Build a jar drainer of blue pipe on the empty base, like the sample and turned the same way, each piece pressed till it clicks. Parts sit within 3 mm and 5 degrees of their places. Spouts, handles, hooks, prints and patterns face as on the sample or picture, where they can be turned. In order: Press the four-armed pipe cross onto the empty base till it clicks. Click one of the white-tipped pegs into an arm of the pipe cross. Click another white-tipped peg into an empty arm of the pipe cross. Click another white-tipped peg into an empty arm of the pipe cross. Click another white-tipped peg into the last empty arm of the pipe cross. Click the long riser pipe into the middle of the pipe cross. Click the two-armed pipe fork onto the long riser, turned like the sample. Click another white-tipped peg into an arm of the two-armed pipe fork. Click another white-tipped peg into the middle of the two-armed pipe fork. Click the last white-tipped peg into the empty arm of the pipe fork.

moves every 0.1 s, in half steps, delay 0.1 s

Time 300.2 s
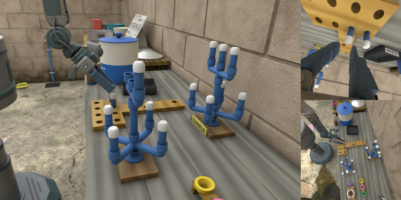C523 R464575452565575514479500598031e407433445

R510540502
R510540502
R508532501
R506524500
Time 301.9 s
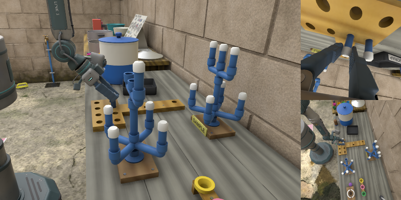C523 R468585452565574515478499597023e412443443

R502428490500502500500
R505422481498504499500
R510420469
R512420458500504500500
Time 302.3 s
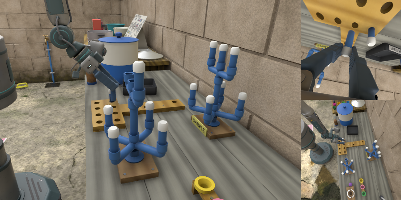C523 R469570449566574514479500598023e403428443

R517418446500504500500
R521418435500506500500
R525416426
R528418418500506500500
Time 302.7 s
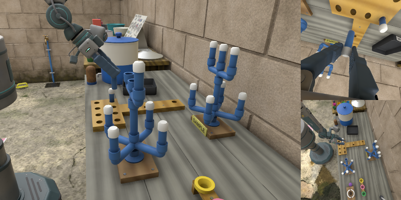C523 R472556440566574512482500598023e395420439

R530422413
R531426411498506499500
R529430408498506499500
R530432407500506500500
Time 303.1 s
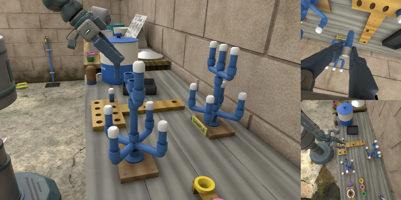C523 R479541422566574510485500599023e387413433

R531434405500506500500
R532436403498506499500
R533440405498506499500
R532446407
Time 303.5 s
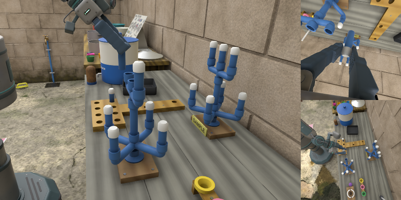C523 R486527400566574507490500599023e382412425

R529454408500504500500
R526470418500504500500
R521484431498504499500
R517500446498504499500
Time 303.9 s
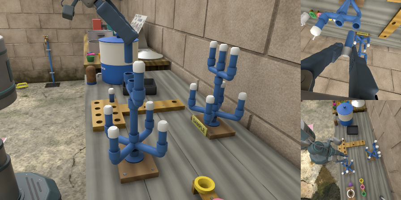C523 R492520384566575506492500600023e383415420

R512514459
R506526474
R501528486501502498500
R499518497
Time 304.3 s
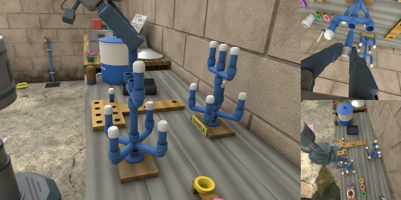C523 R495522375566575504493500600023e386420415

R497504501
hold
hold
hold
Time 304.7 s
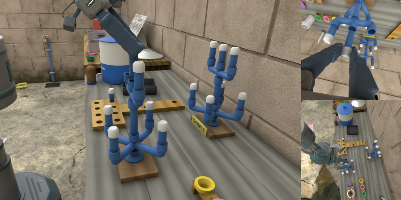C523 R496525374567575504494500600023e386422414

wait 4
R496502500
R494508500499500502500
R494512500
R496510500
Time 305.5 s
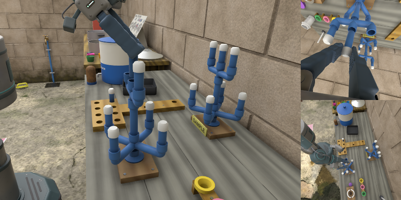C523 R495526374566575504494500600023e387422414

R497510501
R497512501
R497516501
R496520500
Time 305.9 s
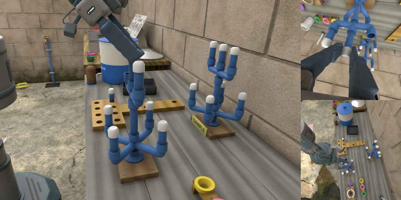C523 R495529374566575504494500600023e388423413

R496526500
R496530500
R495534502
R497540501
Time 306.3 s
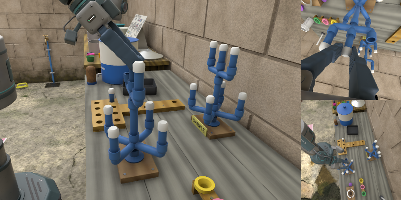C523 R495532374567575503494501600023e389425413

R497542503
hold
hold
hold
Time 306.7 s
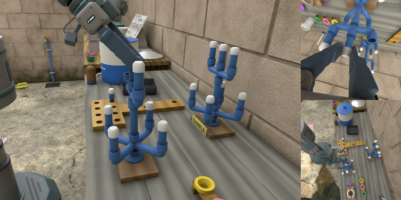C523 R495532374567574502494503600022e390426413

R497528503
R497518503
R497508503
R494500504504500501510
R494498504504500501509
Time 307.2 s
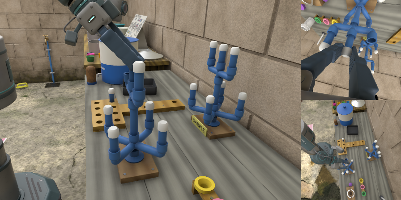C523 R496532374567575502494502600022e389425413

hold
hold
R494494500
R490480503
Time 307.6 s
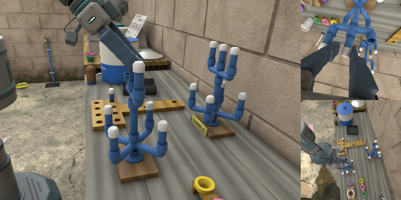C523 R495533374566575503494501600031e389425413

R488462504
R484448507
R481448510500498500500
R477460519
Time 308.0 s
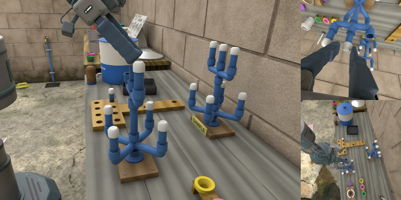C523 R493525375566575503494501600031e385419415

R476478534500496500500
R472498556500494500500
R466516570500494500500
R460530585500494500500
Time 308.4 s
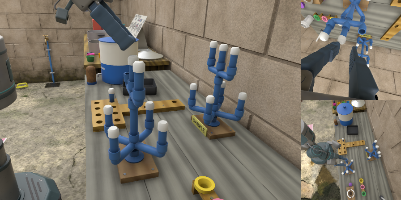C523 R489522381566575505491501600031e382415418

R458542595502494501500
R459548600502492501500
R461552599502492501500
R462554597500492500500
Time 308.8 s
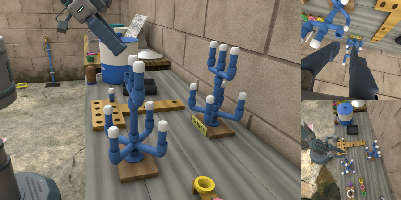C523 R482530400566575508487500599031e381412425

R462558597500492500500
R462560597500492500500
R462558597500492500500
R462558597500492500500
